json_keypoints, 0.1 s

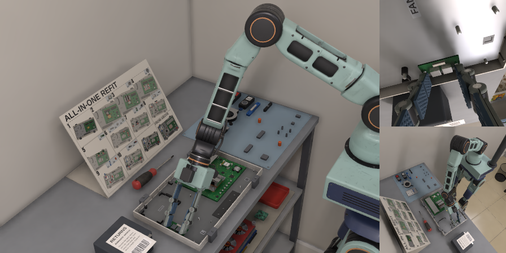R 448 343 33, -1 64 -76, -100 -1 0, 41. Base. Camera -136 1072 1077, 47 -65 -60, -83 -56 -3
{"arm": {"points": [448.4, 265.4, 125.2, 478.4, 342.9, 33.3, 416.9, 342.6, 33.5]}, "base": [0.0, 0.0, 0.000]}

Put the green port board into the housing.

{"arm": {"points": [448.4, 265.5, 132.2, 478.4, 342.9, 40.4, 416.9, 342.6, 40.5]}}
